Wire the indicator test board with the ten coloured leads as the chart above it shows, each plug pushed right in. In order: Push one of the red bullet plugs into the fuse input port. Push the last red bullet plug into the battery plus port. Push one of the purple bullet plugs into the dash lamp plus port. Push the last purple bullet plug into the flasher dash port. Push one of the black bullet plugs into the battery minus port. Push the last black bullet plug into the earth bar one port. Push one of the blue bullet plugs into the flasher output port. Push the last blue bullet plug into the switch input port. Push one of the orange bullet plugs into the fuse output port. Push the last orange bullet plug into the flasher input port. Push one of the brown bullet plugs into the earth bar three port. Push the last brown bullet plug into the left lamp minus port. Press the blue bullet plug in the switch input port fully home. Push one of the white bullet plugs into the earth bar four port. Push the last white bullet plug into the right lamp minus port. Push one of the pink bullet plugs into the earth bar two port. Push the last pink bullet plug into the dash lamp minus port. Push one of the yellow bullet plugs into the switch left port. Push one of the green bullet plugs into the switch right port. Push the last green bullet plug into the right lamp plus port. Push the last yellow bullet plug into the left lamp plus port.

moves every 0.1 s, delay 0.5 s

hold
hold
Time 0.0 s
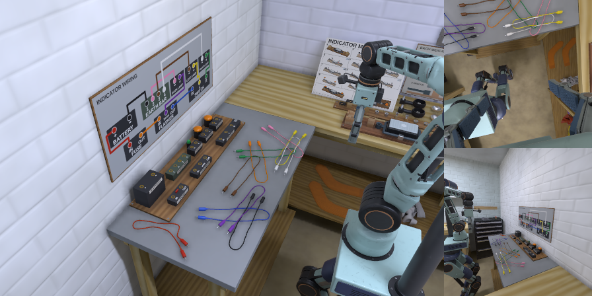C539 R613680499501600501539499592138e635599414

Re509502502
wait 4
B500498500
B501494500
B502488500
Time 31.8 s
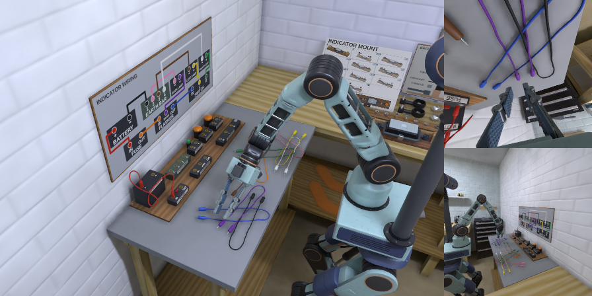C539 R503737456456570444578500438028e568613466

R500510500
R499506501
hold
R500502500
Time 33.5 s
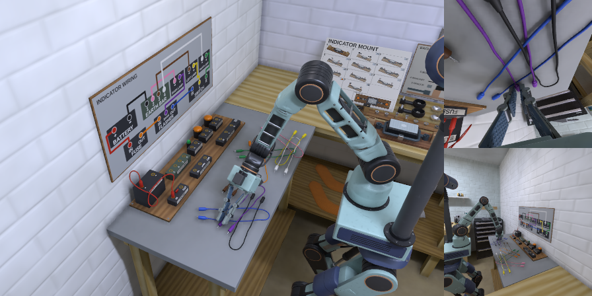C539 R504745455455570445577500437011e563617467

R498447497511494498500
R498444498511494498500
R498445498511494498500
R496446498512494497500
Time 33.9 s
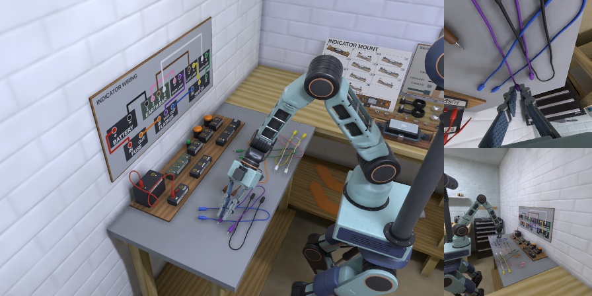C539 R504734455458574448579502439011e573609464

R496446499512494497500
R495447499512494497500
R495447499511494498500
R495447499511494498500
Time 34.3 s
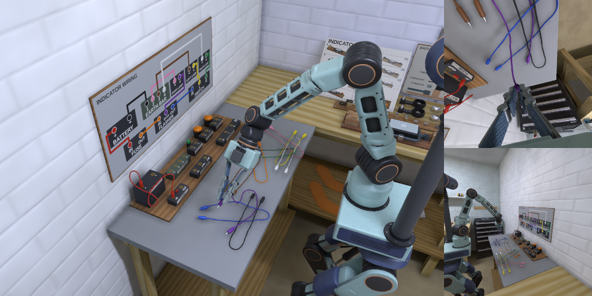C539 R503708454464584459585511448011e594599460

R495447500512494498500
R494448502512494498500
R492452508512494497500
R489469523511494497500
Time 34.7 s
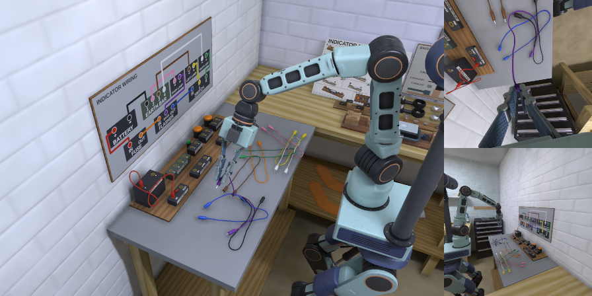C539 R500684454470591472589517459011e604596460

R487489538511494498500
R487509546512494498500
R488521546512495498500e479507495
R488527545512495499500e480507495
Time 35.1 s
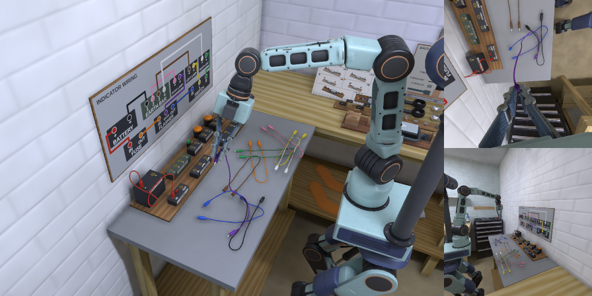C539 R497663457474596487593521470011e604597459

R489527545512494499500
R490527545512494498500
R489527546513494498500
R489527546513494499500
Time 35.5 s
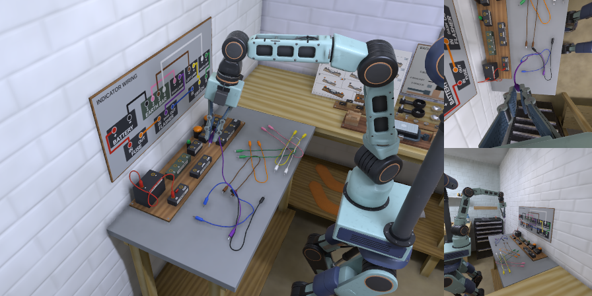C539 R491667476478597501596522482011e594599457

R490527545512494499500
R490527546512495499500
R489527545513495498500
R489526545513494498500
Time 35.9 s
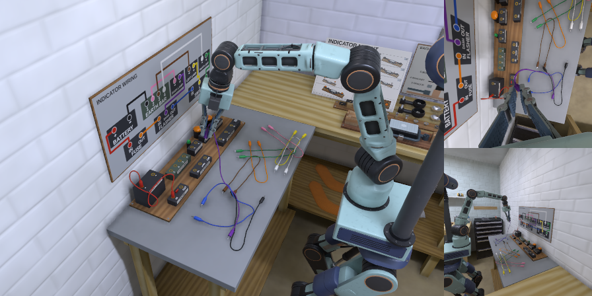C539 R487677493480597515597521493011e585603456

R489526545512494499500
R490527546512494499500
R490527545512494499500
R490529543512494499500
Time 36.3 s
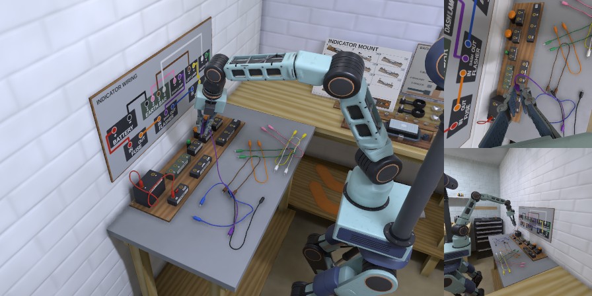C539 R482691515481593532598518506011e575608458

R490532542513494498500
R491538537513494498500
R493541530512494499500
R496541520512494499500
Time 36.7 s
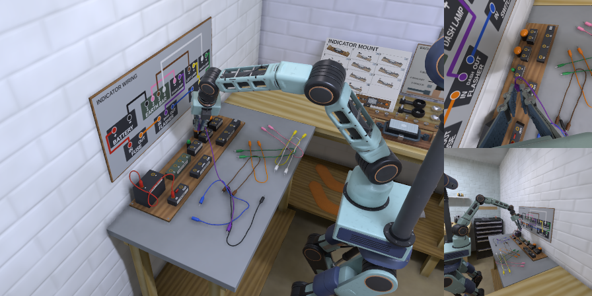C539 R477702535479587545597514518011e565615460

R497537511512495499500
R498525504508497500500
R499516501
R500508501
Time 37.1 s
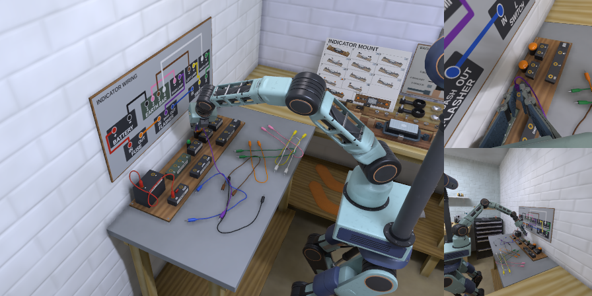C539 R474717549477579557596508527011e555626462

hold
R500500499
hold
hold
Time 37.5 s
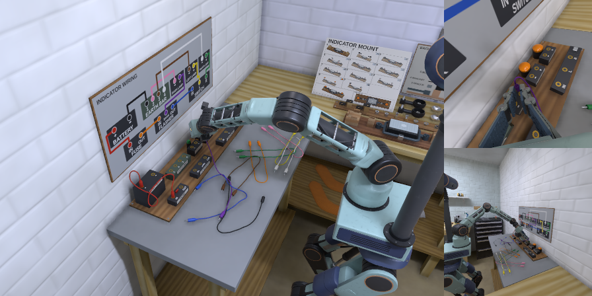C539 R473729552475572564594504533011e548635456

hold
R500502499
R500504498
R500505498
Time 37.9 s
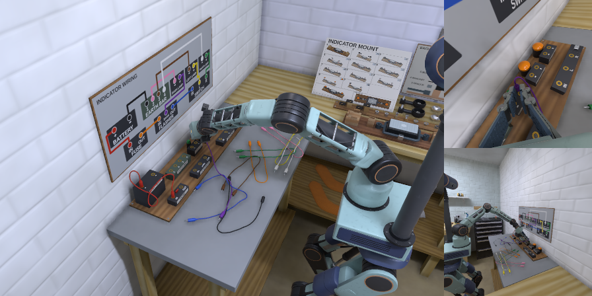C539 R473730552475573564594504533011e548635457

R501506499
R501506500
R500507500
R500510499500500499500
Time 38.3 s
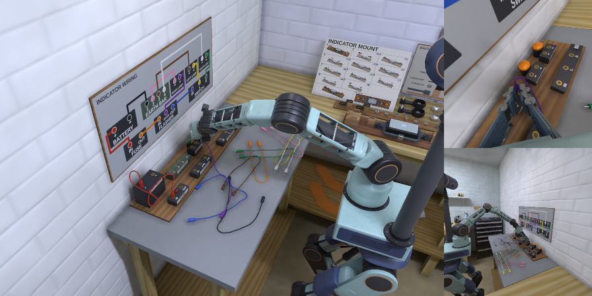C539 R473731551475573564594504533011e547636456

R500515498498500499500
R500517497497500499500
R500517496496500498500
R500518496
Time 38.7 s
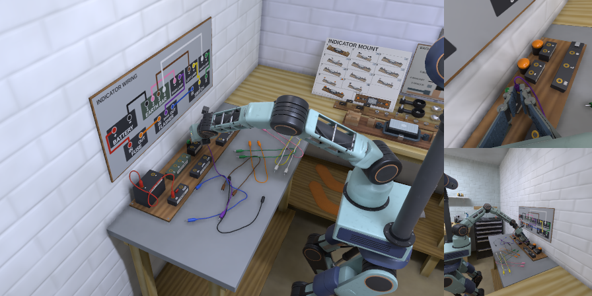C539 R473733551475572564594504533011e547637456

R500516496
R500508498498499499500
R500500500500499500500
R499499500
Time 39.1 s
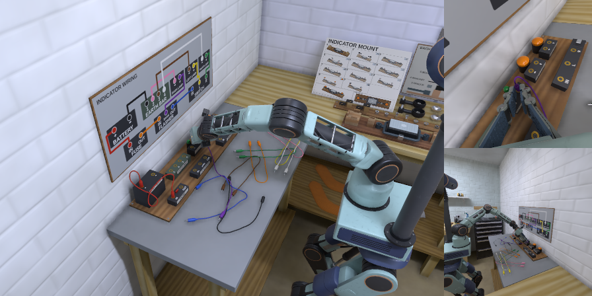C539 R473735551475572564595504532011e545639456

R499498500
hold
hold
R499499500500500500510
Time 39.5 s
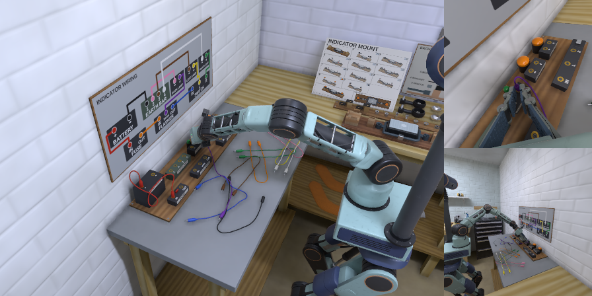C539 R473735551474572565594504533011e546639455

R500499500500500500509
R501496497
R504492492
R506481485
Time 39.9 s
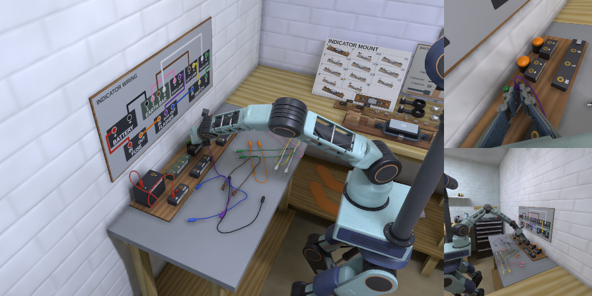C539 R473735551475573564594503533011e546638456

R507471481499501500500
R507463482493504501500
R507457485485506501508
R507454485481506500500
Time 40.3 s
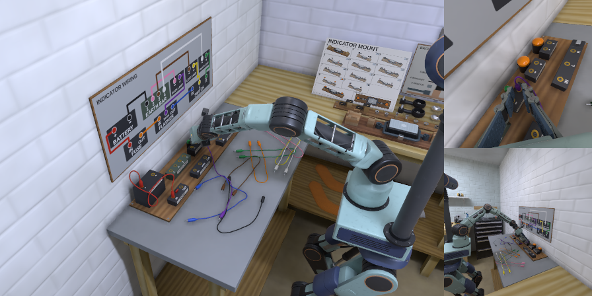C539 R474733550475573564594503533021e547637455

R506456482481507500500
R508467472481507501500
R511478463481507501500
R513489458481507501500
